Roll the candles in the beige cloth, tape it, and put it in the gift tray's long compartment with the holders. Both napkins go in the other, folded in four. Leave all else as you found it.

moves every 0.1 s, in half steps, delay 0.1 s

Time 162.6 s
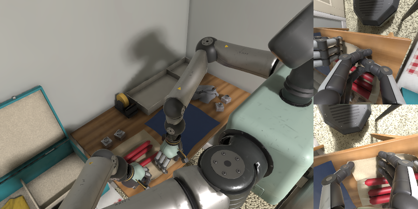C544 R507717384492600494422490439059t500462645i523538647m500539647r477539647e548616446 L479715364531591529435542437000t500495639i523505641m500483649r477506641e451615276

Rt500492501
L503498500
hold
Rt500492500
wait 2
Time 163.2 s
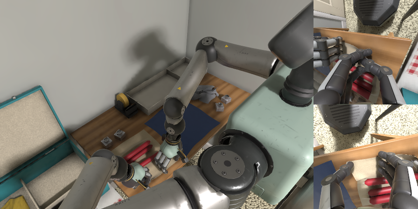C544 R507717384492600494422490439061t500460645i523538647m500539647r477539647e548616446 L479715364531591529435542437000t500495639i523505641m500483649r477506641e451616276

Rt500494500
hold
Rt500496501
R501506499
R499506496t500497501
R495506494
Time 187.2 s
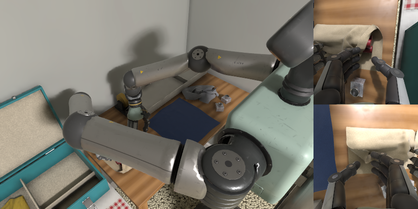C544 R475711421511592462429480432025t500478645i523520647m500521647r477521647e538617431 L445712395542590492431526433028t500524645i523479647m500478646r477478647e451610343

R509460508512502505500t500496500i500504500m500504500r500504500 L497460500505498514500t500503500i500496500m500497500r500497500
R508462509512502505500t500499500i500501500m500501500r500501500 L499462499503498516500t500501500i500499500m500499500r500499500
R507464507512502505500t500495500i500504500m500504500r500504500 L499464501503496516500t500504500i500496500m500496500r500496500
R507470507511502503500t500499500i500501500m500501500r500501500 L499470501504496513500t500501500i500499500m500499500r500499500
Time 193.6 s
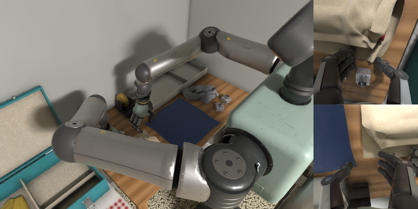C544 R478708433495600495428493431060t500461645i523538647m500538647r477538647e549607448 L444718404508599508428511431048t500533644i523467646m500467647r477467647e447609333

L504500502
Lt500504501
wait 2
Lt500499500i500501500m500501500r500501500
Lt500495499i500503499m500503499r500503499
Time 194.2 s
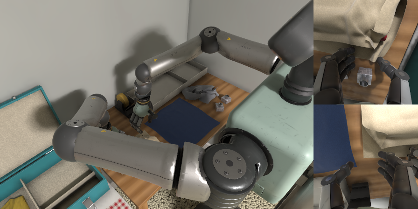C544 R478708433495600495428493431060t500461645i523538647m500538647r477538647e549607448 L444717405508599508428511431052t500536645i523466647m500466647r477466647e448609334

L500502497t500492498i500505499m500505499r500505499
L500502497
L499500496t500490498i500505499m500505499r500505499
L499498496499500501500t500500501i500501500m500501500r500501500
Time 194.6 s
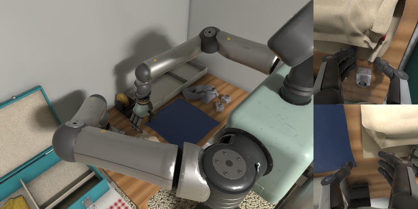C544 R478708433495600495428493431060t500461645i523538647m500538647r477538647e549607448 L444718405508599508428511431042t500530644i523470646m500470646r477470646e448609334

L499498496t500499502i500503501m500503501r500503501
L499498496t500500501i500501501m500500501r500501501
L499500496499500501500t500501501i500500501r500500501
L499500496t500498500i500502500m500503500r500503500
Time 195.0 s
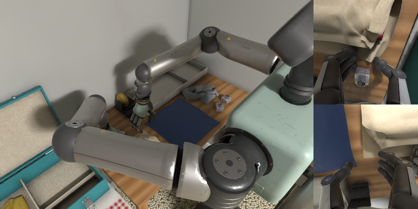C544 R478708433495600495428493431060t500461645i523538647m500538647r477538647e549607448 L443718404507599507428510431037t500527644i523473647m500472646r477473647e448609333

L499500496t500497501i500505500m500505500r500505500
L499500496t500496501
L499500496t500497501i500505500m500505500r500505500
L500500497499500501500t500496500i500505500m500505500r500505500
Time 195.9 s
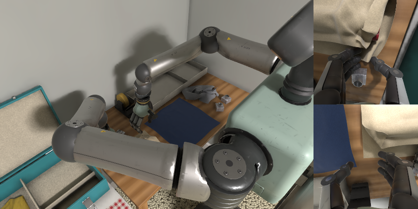C544 R478708433495600495428493431060t500461645i523538647m500538647r477538647e549607448 L442718402506600506428508431022t500520644i523481646m500481646r477481647e448609333

hold
Lt500500501i500500499m500499500r500501500
Lt500496499i500502499m500502499r500502499
Lt500492498i500504499m500504499r500504499
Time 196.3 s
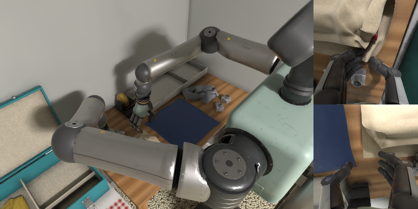C544 R478708433495600495428493431060t500461645i523538647m500538647r477538647e549607448 L441718402506600506428509431016t500517645i523485646m500483646r477485647e447609333

L501498499t500490496i500505499m500506499r500505498
hold
L501498499t500494498i500504499m500504499r500504499
L501498499
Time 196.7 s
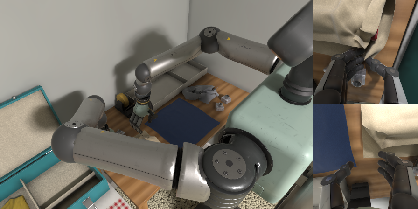C544 R478708433495600495428493431060t500461645i523538647m500538647r477538647e549607448 L441718402506600506428509431002t500508641i523489645m500488645r477490645e447609333

hold
Lt500498500i500502500m500502500r500502500
Lm500503500
Lt500498499
Lt500497499i500502500r500502500
Lm500504499
hold
Lt500496499i500501500r500501500
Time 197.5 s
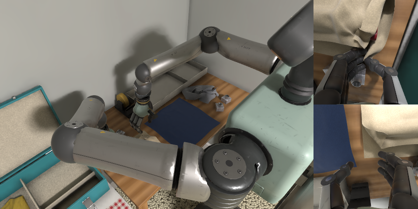C544 R478708433495600495428493431060t500461645i523538647m500538647r477538647e549607448 L441718402506600506428509431000t500506642i523493645m500489646r477493645e447609333

Li500501500
Lm500505499r500501500
Li500501500
Li500501500r500501500
Lt500496498m500506498r500501500
Lt500495498i500501500
R499502496 Lr500501500
R493504490499498501500 L501496499501500499500i500501500
R488510484
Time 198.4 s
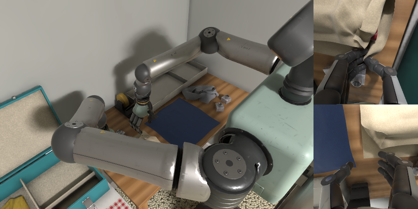C544 R477709432495600495428493431060t500461645i523538647m500538647r477538647e549607448 L441718402506600506428509431000t500505642i523495645m500489646r477496645e447609333

R483512478499498501500 L501496499503500497500r500501500
R481516476498496504500 L503496500i500501500
R481516479498496504500 L504496499503500497500
R485514484 L504494499503500497500t500495498m500507498
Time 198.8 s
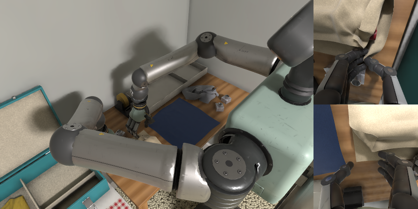C544 R473712428494600493430491429060t500461645i523538647m500538647r477538647e546610444 L441718402508599508428511431000t500505642i523496645m500489647r477497645e447609331

R491512487499498501500 L501496499504500496500
R496512490 L501496499506500495500
R500510497 L500496497507500493500
R501506499 L501496499510500491500t500494498r500501500
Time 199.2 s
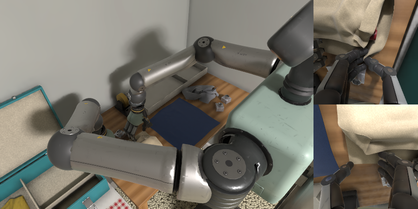C544 R470715425493599493431490428060t500461645i523538647m500538647r477538647e544613441 L441717401511599511429516432000t500505643i523496645m500489647r477497645e446610329

R503506500 L501498499511500488500
R503506500 L501498499509500489500i500501500
Rt500501500i500499500m500499500r500499500 L501496499507500493500m500508497
R503502497 Lt500494497r500501500
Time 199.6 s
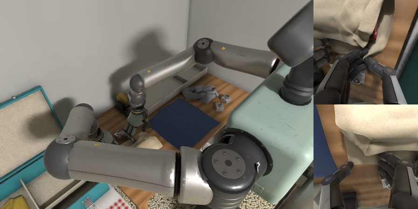C544 R470717425493599493431490428060t500460645i523538647m500538647r477538647e543614440 L441717401520596518431527433000t500505643i523497645m500489647r477498645e445611324

Li500501500
R500502497t500504500i500498500m500498500r500498500
R497502494t500507499i500496499m500497499r500496499 Lm500509497
R498502491499500501500t500511498i500494499m500494499r500494499
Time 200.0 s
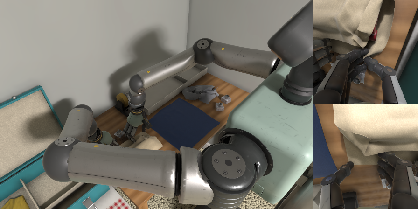C544 R470717425493600493431490428059t500461645i523537647m500537647r477537647e543614440 L441717401520596519431528434000t500504643i523497645m500489647r477498645e445612323

R498502491t500501500i500499500m500499500r500499500
R496500493t500497501
R496500493
R496500493499500501500t500496501i500501500
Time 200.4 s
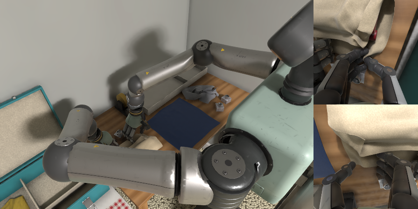C544 R468717423493599493431490428052t500465645i523534647m500535646r477534647e542615438 L441717401520596519431528433000t500504643i523498645m500489647r477498645e445612323

R497500494t500498501i500499500m500499500r500499500
R497502494
R499502496t500501500
hold
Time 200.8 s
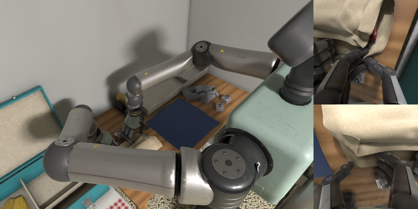C544 R467716422493599492431490428055t500461645i523534647m500534646r477534647e541615436 L441717401520596519431528434000t500504643i523498645m500489647r477498645e445612323

Rt500502500
R503502497t500502500
Rt500503500
hold
Rt500503500
Ri500498500m500498500r500498500
Ri500499500m500499500r500499500
R503502500t500505500i500497500m500498500r500497500
R504502502t500503500i500497500m500498500
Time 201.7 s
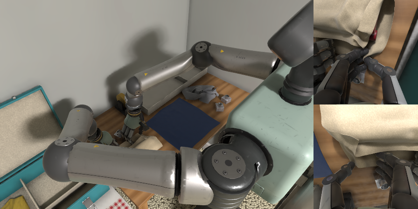C544 R467717422493599492431490428052t500464645i523533647m500533647r477533647e541615436 L441717401520596519431528434000t500504643i523498645m500489647r477498645e445612323

R506502500499502501500t500502500i500499500m500499500r500499500
R507502502t500505499i500497499m500497499r500497499
Rt500503500i500497500m500497500r500497500
R507502502500500500500t500505500i500495500m500495500r500495500
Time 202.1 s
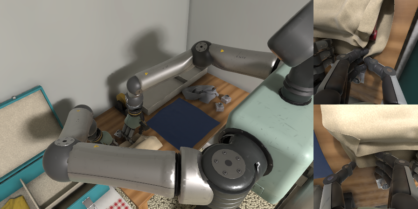C544 R467717423493599492431489429046t500468644i523530647m500531646r477531646e541615437 L441717401520596519431528433000t500504643i523498645m500489647r477498645e445612323

R507502502500502500500i500495500
R507502502500502500500t500504500i500495500m500496500r500495500
R508502503t500504500i500495500m500496500r500495500
R508502503500502500500m500496500r500495500
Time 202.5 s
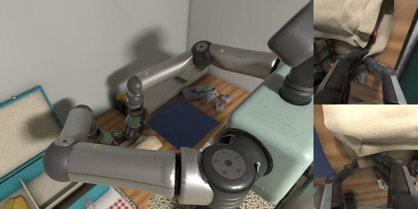C544 R468717423493600493430490429038t500472644i523526647m500527646r477526646e541615437 L441717401520596519431528434000t500504643i523498645m500489647r477498645e445612323

Rt500504501i500496500m500496500r500495500
R506502500t500503501i500497500m500496500
R506502500500500500500t500503501i500496500m500496500r500496500
R506502500t500504500m500496500
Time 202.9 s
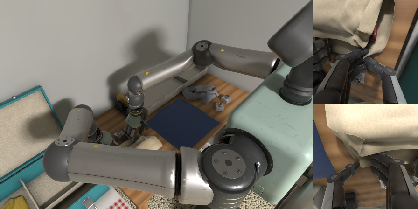C544 R469717424493600493429491430029t500476645i523521647m500523646r477521646e542615438 L441717401520596519431528433000t500504643i523498645m500489647r477498645e445612323

Rt500504500i500496500m500496500r500496500
Rt500504500m500496500
R506502500500502500500t500504500i500496500m500496500r500496500
Rt500504500m500496500
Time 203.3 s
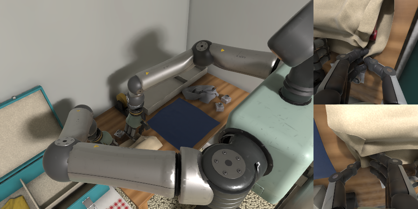C544 R469717424494600494429491430020t500480644i523517647m500517646r477517646e542615438 L441717401520596519431528433000t500504643i523498645m500489647r477498645e445612323

R506500500t500504500i500496500m500496500r500496500
Rm500496500
Rt500503501i500496500m500496500r500496500
Rt500503501m500496500
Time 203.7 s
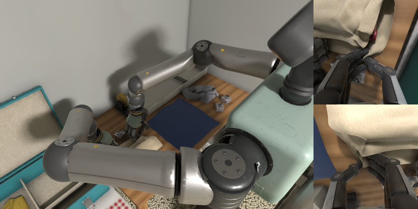C544 R469717424494600494429491431012t500484644i523513647m500514646r477513646e542615438 L441717401520596519431528433000t500504643i523498645m500489647r477498645e445612323

Rt500504501i500496500m500496500r500496500
R504500502t500504500i500495500m500496500r500495500
Rt500505500i500495500m500496500r500495500
Rt500505500i500495500m500495500r500495500
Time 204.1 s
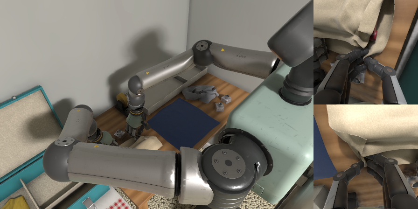C544 R469717424494600494429491431004t500488645i523509647m500509646r477509647e542615438 L441717401520596519431528434000t500504643i523498645m500489647r477498645e445612323

Rt500504500i500494500m500495500r500495500
Rt500505500i500494500m500495500r500495500
Rt500501500m500493499r500495500
Rt500504498i500498499m500496498r500499499
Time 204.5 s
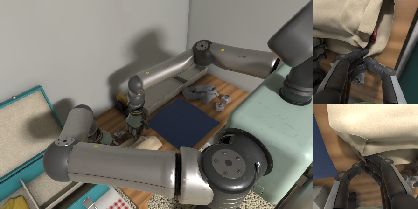C544 R469717425494600494429491431000t500491646i523502647m500508648r477503647e542615438 L441717401520596519431528434000t500504643i523498645m500489647r477498645e445612323

Rt500509496i500497498m500493497r500497498
Rt500513495i500495498m500491496r500496498
Rt500513495i500495498m500490496r500495498
hold
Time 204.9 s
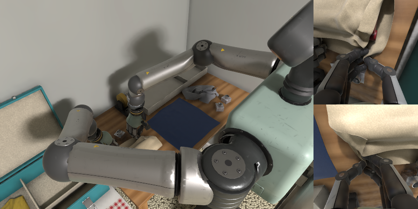C544 R469717425494600494429491431000t500492645i523499645m500508648r477499645e542615438 L441717401520596519431528433000t500504643i523498645m500489647r477498645e445612323

hold
hold
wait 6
R503498500497500497500 L501498501497500497500
R503496500495500494500 L501496501495502494500
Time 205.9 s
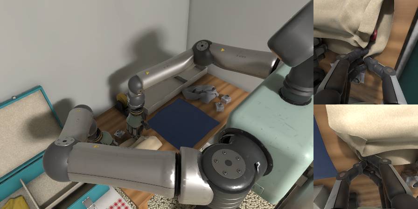C544 R469717425494600493429491431000t500493645i523497645m500509648r477496644e542615438 L441717401520596519431528433000t500504643i523498645m500489647r477498645e445612323

R503494500491500492500 L503494500491504492500
R503492503486498488500 L500492500486504488500
R504490504484498485500e468514440 L501492501484506485500
R503488503482498483500e465520422 L500492500484506485500
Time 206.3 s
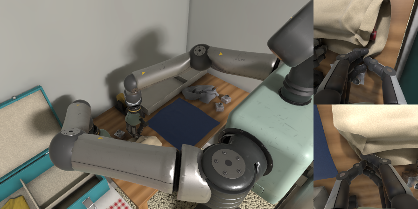C544 R469716425502599485428491431000t500493645i523496645m500509648r477496644e539616433 L440716401528595511431528433000t500504643i523498645m500489647r477498645e446611329

R500486503482498486500e469528423 L501490499484506485500e527500581
R497480500484498491500e483512454 L501488499485506486500
R507482499488498492500e495496488 L501486501489504491500
R514486501492500494500e499496501 L503488500492502494500
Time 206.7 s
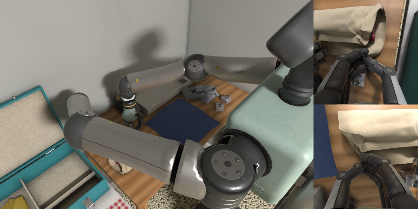C544 R469713425512596473429490431000t500493645i523496644m500509648r477496644e534619421 L440714401539592499431528433000t500504643i523498645m500489647r477498645e451611344

R511488501496500498500 L506488497
R509486498496500501500 L506488495
R510486496496500504500 L506486492
R513484496496500504500 L508484491
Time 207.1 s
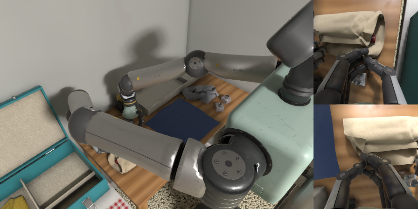C544 R470711425513594470429488431000t500494645i523496644m500509648r477496644e534616423 L441712401541591496431528433000t500504643i523498645m500489647r477498645e453610347

R516484494496500504500 L509482489
R516486491496500504500 L511482488
R516486491 L512484489
R516488491499500501500 L512488489
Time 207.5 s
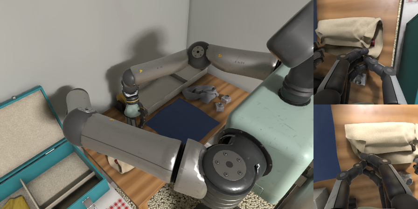C544 R472708424510594467429484431000t500494645i523496644m500509648r477496644e537612430 L442709398540591496431528433000t500504643i523498645m500489647r477498645e451608344

R518488490500502503500 L512490486501500501500
R519490488504502504500 L514490485504500504500
R521492487508502506500 L517490482507498507500
R521490484509502510500 L518490481511496509500
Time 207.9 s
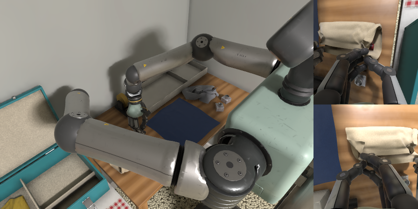C544 R474706422508594468429483432000t500494645i523496644m500509649r477496644e541608436 L444707396539592498431528433000t500504643i523498645m500489647r477498645e449606337

R519490485511502512500 L517490482512496511500i500501500
R518490487511502512500m500487495e525494531 L516490485511496509500
R513492488508502509500t500510495e517498522 L513492488508496509500
R510494493505502506500e509498510 L507494493505498506500
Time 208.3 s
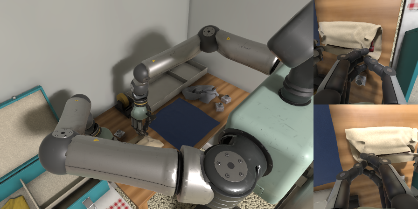C544 R478705418499597476429482431000t500494645i523496644m500510649r477496644e548604446 L447705393532595507431528433000t500504643i523498645m500489647r477498645e446605323

R507496496e503500503 L504496496503498503500
R504498499e499504499
hold
hold
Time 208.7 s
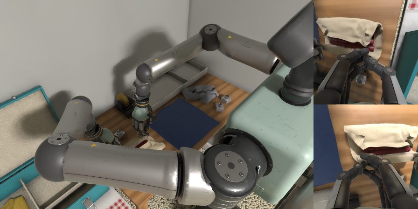C544 R478704418497597478429482432000t500494645i523496644m500510649r477496644e549604448 L447705392529595509431528433000t500504643i523499645m500489647r477498645e445604319

hold
hold
R503500500503500503500 L503500500503500503500
R503502500507502505500 L503502500505498506500
R503506500511502509500 L504506499511496509500
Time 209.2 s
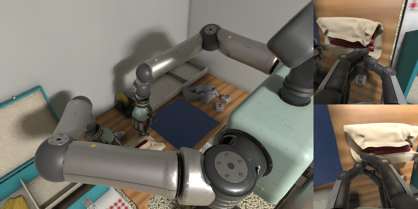C544 R478704418496598478429482431000t500494645i523496644m500510649r477496644e550604448 L447705392529595510431528433000t500504643i523499645m500489647r477498645e445605318

R501508499515502514500 L506508500515494514500
R503510497518504517500 L506508500518494517500
R501510499519506518500 L505508503519494518500
R501508499517504519500 L505510503519492518500
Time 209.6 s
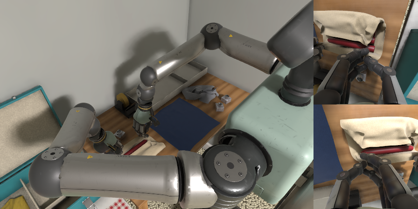C544 R478707418487599489429483431000t500494645i523496644m500510649r477496644e551604450 L448707393519596520431528433000t500504643i523499645m500489647r477498645e444607310

R501508499516504518500 L505510503518492517500
R501508499515504514500 L505506503515494514500
R501506499512502511500 L504504502509496510500
R504504496507502507500 L507502496507498507500
